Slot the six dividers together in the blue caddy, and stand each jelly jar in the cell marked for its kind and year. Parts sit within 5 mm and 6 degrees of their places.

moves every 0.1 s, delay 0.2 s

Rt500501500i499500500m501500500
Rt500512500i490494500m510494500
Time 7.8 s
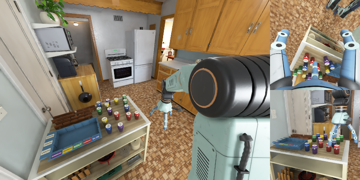C530 R544616358500600500412500453142t500418647i571541647m429541647e538513282 E472531

R500501500
R500502500t500511499i491495499m509495499
Rt500507499i491495499m509495499
Rt500506500i490495500m510495500
Rt500505500i490494500m510494500
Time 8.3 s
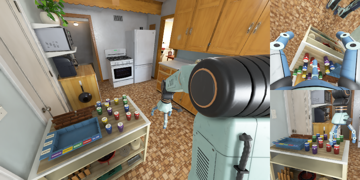C530 R544617358500600500412500453121t500431647i560534647m440534647e538513282 E472531

Rt500505500i489494500m511494500
Rt500507500i490494500m510494500
Rt500508500i490494500m510494500
Rt500509500i490494500m510494500
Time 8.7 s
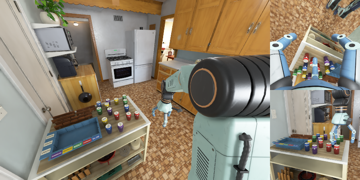C530 R544617358500600500412500453098t500438646i547527647m453527647e538513282 E472531

Rt500509500i490494500m510494500 B501501500
Rt500509500i490494500m510494500 B504504500
Rt500510500i490494500m510494500 B507508500
Rt500512500i490494500m510494500 B511513500
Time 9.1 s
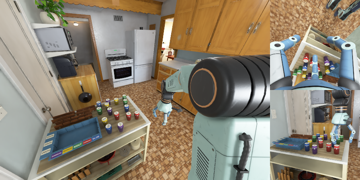C530 R544617358500600500412500453076t500448647i537521647m463521647e538513282 E472531

Rt500512500i489494500m511494500 B514517500
Rt500512500i489494500m511494500 B517520500
Rt500512500i494496500m506496500 B521524500
Rt500512500i495497500m505497500 B523527500
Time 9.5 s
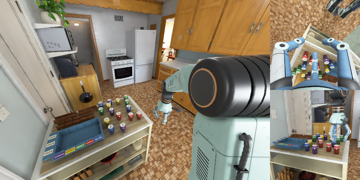C530 R544617358500600500412500453045t500463647i524514647m476514647e536513282 E472531

Rt500512500i497498500m503498500 B525530500
Rt500503498i493496497m507496497 B528533500
Rt500512494i480489489m520489489 B529534500
Rt500505498i494496497m506496497 B530536500
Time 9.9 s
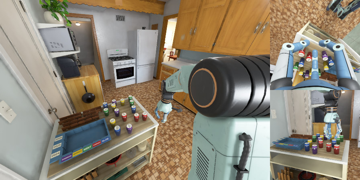C530 R544617358500600500412500453026t500478647i517510647m483510647e535513283 E472531

Rt500514496i487493493m513493493 B532537501
Rt500518491i482490486m518490486 B533538501
Rt500497502i504503503m496503503 B532538500
Rt500490505i511508506m489508506 B531537500
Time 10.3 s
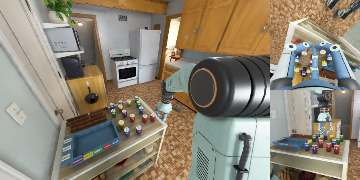C530 R544617358500600500412500453004t500486643i507503642m493503642e538513282 E472531

Ri511508506m489508506 B531537500
B531536500
Rt500499501 B529533500
B528532500
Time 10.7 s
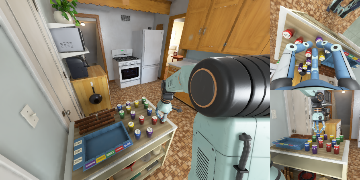C530 R544617358500600500412500453019t500481646i515508646m485508646e536513283 E472531

B524529500
B522526500
B519522500
B517520500
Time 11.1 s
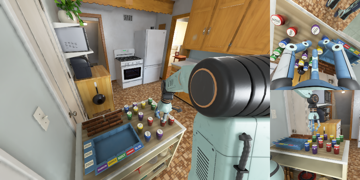C530 R544617358500600500412500453022t500481647i517509647m484509647e537513282 E472531

B513516500
B510512500
B506507500
B503503500
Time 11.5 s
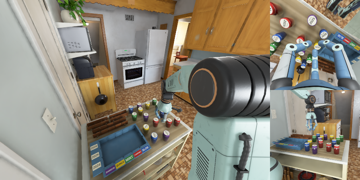C530 R544617358500600500412500453022t500481647i517509647m483509647e538513282 E472531

hold
hold
hold
hold
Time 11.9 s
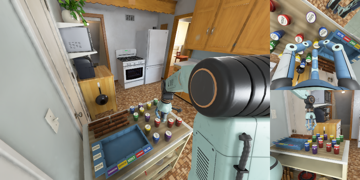C530 R544617358500600500412500453022t500481647i517509647m483509647e538513282 E472531

E501501
E513514
E537541
E564572
E580591
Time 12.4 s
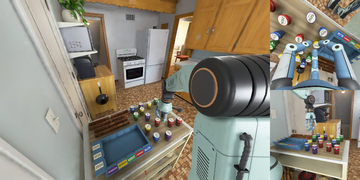C532 R547616357500600500411500455022t500481647i517509647m483509647e540513281 E473532

E579590
E559567
hold
hold
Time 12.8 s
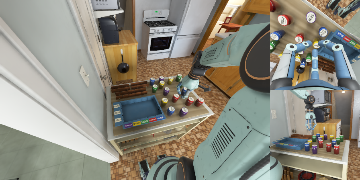C550 R581609344500600500402500481022t500481647i517509647m483509647e553506273 E489550

hold
hold
hold
hold
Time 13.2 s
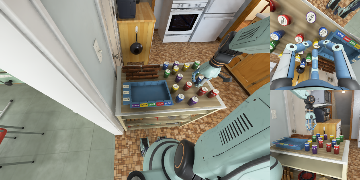C557 R593607336500600500400500492022t500481647i517509647m483509647e557503269 E496558

R498501501
R487503508500502500500
R474506517500506500500
R467508522500511500500
R466509523500516500500
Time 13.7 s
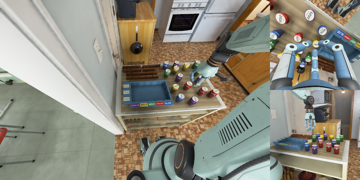C557 R589608338500600500400500494022t500481647i517509647m483509647e557504269 E496558

R466509522500518500500
R466508522501519501500
R467508521501519501500
R467508521500519500500
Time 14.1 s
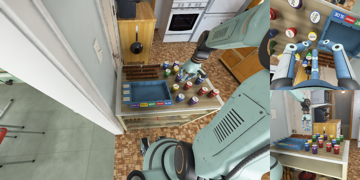C557 R573612349500600500402500521022t500481647i517509647m483509647e554506276 E496558

R468508521500518500500
R468508521501518501500
R468509521501519501500
R468509521500519501500
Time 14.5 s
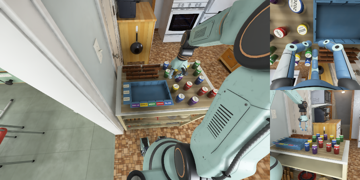C557 R559615358500600500412500548022t500481647i517509647m483509647e551510283 E496558

R467508521500519500500
R468508521501518500500
R467508521501518501500
R468508521500518501500
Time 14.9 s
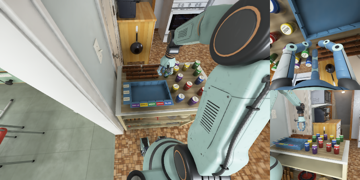C557 R544619367501600500429501570022t500481647i517509647m483509647e547515292 E496558

R467508521500519500500
R468508521501519500500
R468509520501519501500
R468510520500518501500
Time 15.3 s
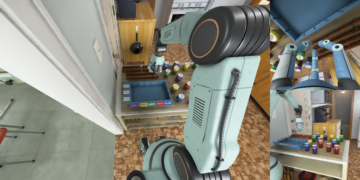C557 R530622376501600500451500587022t500481647i517509647m483509647e541521300 E496558

R469514520500518500500
R472519519501518500500
R478528515501516500500
R485535510501514501500
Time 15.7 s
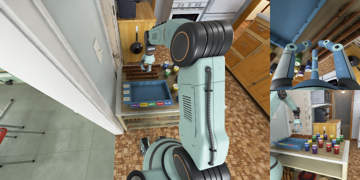C557 R518627384500600499474501597022t500481647i517509647m483509647e536528306 E496558

R492531505501509501500
R498521501
R500510500500501500500
hold
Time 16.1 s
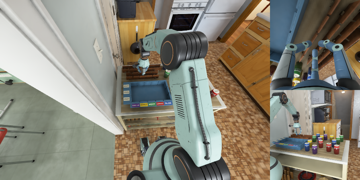C557 R512641388500600500491500600022t500481647i517509647m483509647e532538313 E496558

hold
hold
hold
R502511499
R504522499t500505500i496498500m504498500
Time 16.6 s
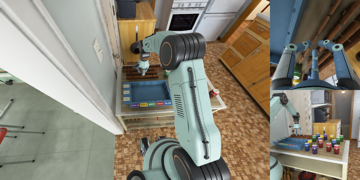C557 R512642388500600500492500600022t500481647i517509647m483509647e532539314 E496558

R504524500
R501516501t500505500i495497500m505497500
R500509500t500505500i495497500m505497500
Rt500505500i495497500m505497500
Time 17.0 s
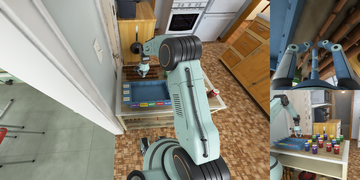C557 R513651388500600500492500600014t500486647i513508647m487508647e532543316 E496558

Rt500505500i495497500m505497500
R500500500t500500499i495497500m501499500
Rt500500499i494496499
Rt500508496i493495495m508495495
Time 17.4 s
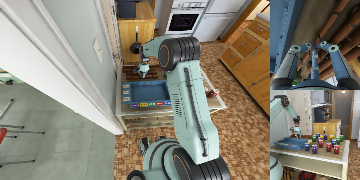C557 R513651388500600500492500600006t500489648i509506648m491506648e532543316 E496558

Rt500520489i479487483m522487484
Rt500530481i470481470m533481471
R500498500t500531478i467479466m534479466
R500489500i468480467m533480468
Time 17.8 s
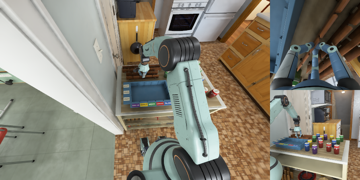C557 R513651388500600500492500600000t500490646i505505646m494505645e532543316 E496558

R500477500
R501464496m532480468
R503456490
R509464474
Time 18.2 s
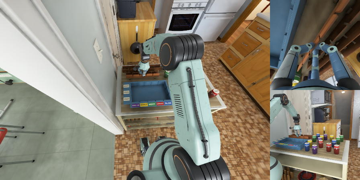C557 R514642387500600500492500600000t500491646i505505645m495505645e533538313 E496558

R515480458500500500500
R518491449
R518498447
R516503453
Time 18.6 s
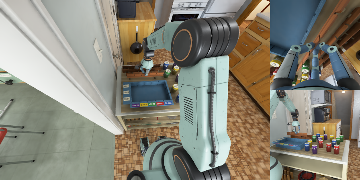C557 R519631371500600501492499600000t500491646i505505645m495505645e537522300 E496558

R514506461
R509509476
R504510489
R501507497
